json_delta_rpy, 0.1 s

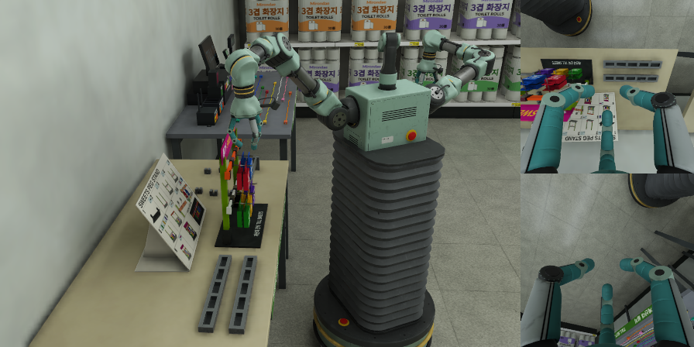R 422 -478 315, 4 5 -100, 43 90 6, 44, tips 0 -30 147, 26 15 147, -26 15 146. L -203 631 460, -2 -5 -100, -100 -8 2, 44, tips 0 30 146, 26 -15 146, -26 -15 147. Base. Camera -1573 1077 1052, 85 -30 -44, -34 -94 -3

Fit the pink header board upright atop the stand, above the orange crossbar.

{"left": {"position": {"x": -9.2, "y": 0.1, "z": 1.2}}}
